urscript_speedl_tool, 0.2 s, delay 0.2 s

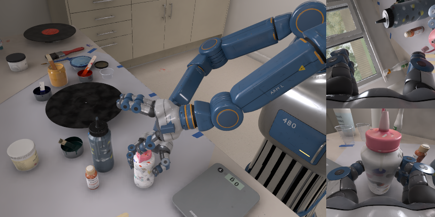R -23 582 461, -39 21 -90, -92 0 39, 55, tips 0 -39 115, 15 38 117, -15 38 117. L -46 411 443, -95 31 6, 30 94 -19, 115, tips 0 72 116, 15 -71 117, -15 -71 117. Camera 655, 3 62 78, 100 -5 0

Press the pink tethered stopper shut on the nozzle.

speedl(in_tool([0.000, 0.000, 0.000, 0.00, 0.00, 0.00]), a=5) # right
rq_move(167) # right
set_thumb([0.000, 0.000, 0.000]) # right
set_index([0.000, 0.000, 0.000]) # right
set_middle([0.000, 0.000, 0.000]) # right
speedl(in_tool([0.040, 0.006, -0.010, 0.00, 0.00, 0.00]), a=5) # left
rq_move(0) # left
set_thumb([0.000, 0.000, 0.000]) # left
set_index([0.000, 0.000, 0.000]) # left
set_middle([0.000, 0.000, 0.000]) # left
